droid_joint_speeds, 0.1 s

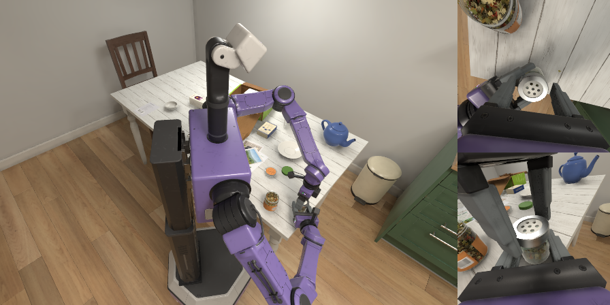R joints 36 49 103 99 141 29 -114, 439 -18 25, 18 94 -28, 98 -19 1, 53. L joints 100 9 60 93 80 73 -169, 439 -21 65, -1 0 -100, 74 68 -1, 71. Torso joints 734. Base. Camera -16 -579 966, 13 70 -70, 99 -14 4

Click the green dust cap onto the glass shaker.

[0.00, 0.00, 0.00, -0.01, 0.00, 0.01, 0.00, 0.56, 0.01, 0.03, 0.05, 0.02, -0.01, 0.05, 0.63, 0.25, 0.000, 0.000, 0.000, 0.00]
